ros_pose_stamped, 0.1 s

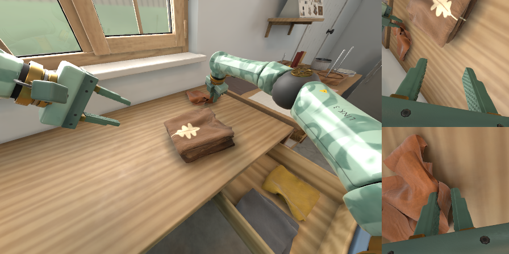R 794 -387 814, 32 -15 -93, -93 -20 -29, 17. L 585 29 961, 27 -67 -70, -26 65 -72, 50. Base. Head -23 40. Camera 266 -33 1139, 70 -30 -64, -39 -92 0
right_pose: {position: {x: 0.7942, y: -0.3870, z: 0.8139}, orientation: {x: -0.756, y: 0.629, z: -0.175, w: 0.046}}
right_gripper: {position: 0.0171}
left_pose: {position: {x: 0.5847, y: 0.0293, z: 0.9611}, orientation: {x: -0.175, y: 0.904, z: -0.382, w: 0.074}}
left_gripper: {position: 0.0501}
base: {forward: 0.0000, left: 0.0000, turn_left: 0.000}
head: {pan: -0.398, tilt: 0.700}

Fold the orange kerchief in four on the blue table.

right_pose: {position: {x: 0.7891, y: -0.3879, z: 0.8169}, orientation: {x: -0.756, y: 0.629, z: -0.176, w: 0.046}}
right_gripper: {position: 0.0000}
left_pose: {position: {x: 0.5845, y: 0.0293, z: 0.9614}, orientation: {x: -0.175, y: 0.904, z: -0.382, w: 0.074}}
